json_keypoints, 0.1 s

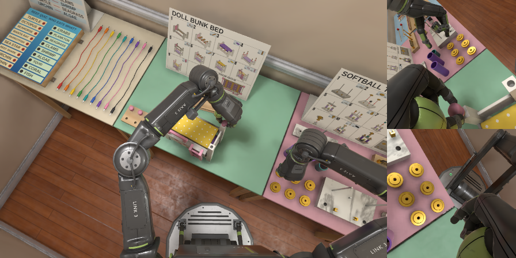R 370 -241 953, 42 0 -91, -91 1 -42, 40, tips 15 9 124, 15 85 126, 6 44 74, -10 40 66, -21 39 60. L 500 -15 1010, 2 2 -100, 48 88 3, 6, tips 16 -33 124, 16 -62 126, 7 -45 63, -10 -43 56, -22 -42 51. Base. Camera 209 85 1829, 31 1 -95, 1 -100 -1
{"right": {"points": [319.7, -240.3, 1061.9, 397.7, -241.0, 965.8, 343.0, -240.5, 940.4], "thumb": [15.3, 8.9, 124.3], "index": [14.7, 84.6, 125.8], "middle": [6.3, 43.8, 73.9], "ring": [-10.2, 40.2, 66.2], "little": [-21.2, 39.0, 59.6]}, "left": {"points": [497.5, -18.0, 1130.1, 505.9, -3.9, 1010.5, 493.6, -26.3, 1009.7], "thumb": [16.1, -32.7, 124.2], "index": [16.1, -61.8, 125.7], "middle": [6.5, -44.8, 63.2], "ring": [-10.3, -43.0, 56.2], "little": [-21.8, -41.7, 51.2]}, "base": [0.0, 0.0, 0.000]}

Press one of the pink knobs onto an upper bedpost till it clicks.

{"right": {"points": [319.8, -240.3, 1061.9, 397.6, -240.9, 965.7, 343.3, -240.5, 940.4], "thumb": [15.2, 9.2, 124.3], "index": [14.7, 84.8, 125.8], "middle": [6.3, 43.7, 73.5], "ring": [-10.3, 40.5, 65.6], "little": [-20.8, 39.1, 59.6]}, "left": {"points": [497.3, -18.0, 1124.1, 504.3, -6.4, 1004.4, 494.7, -23.9, 1003.9], "thumb": [19.9, -64.0, 110.1], "index": [21.3, -30.0, 110.5], "middle": [6.5, -44.8, 63.3], "ring": [-10.6, -42.4, 55.9], "little": [-21.4, -41.2, 51.0]}, "base": [0.1, 0.2, 0.000]}
